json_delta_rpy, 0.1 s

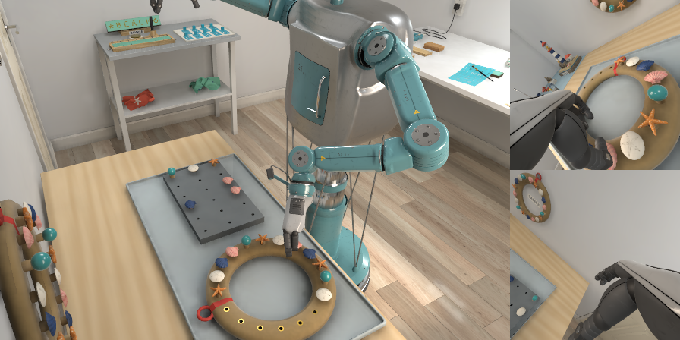R 489 -170 535, 0 -1 -100, 100 0 0, 96, tips 15 -12 123, 21 106 124, 4 106 125. L 429 413 69, 1 1 -100, -59 -81 -2, 24, tips 17 -20 106, 16 -75 108, 6 -43 74. Base. Camera 838 1033 820, -37 -73 -57, -89 45 0

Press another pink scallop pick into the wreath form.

{"left": {"position": {"x": 0.3, "y": -13.5, "z": -0.1}, "rotation": {"roll": 0.1, "pitch": 0.0, "yaw": -4.3}}}
